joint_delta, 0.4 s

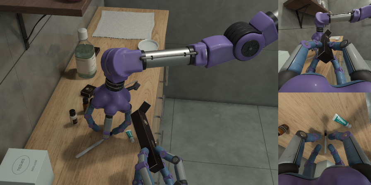R joints 54 -6 38 27 -97 -47, 809 -177 44, 20 3 -98, 15 99 6, 40, tips 0 -30 178, 29 0 178, 0 30 178, -31 0 177. L joints 37 6 40 141 -110 60, 700 71 167, 12 -97 19, -80 1 60, 27, tips 0 25 179, 25 0 179, 0 -21 179, -26 0 179. Camera 815 658 873, -11 -77 -63, -99 15 0

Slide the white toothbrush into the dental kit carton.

R571501342470579481496t500503499i496500499m500495499r504500499 L500500499500499500485t500491496i487502494m500509496r513501494
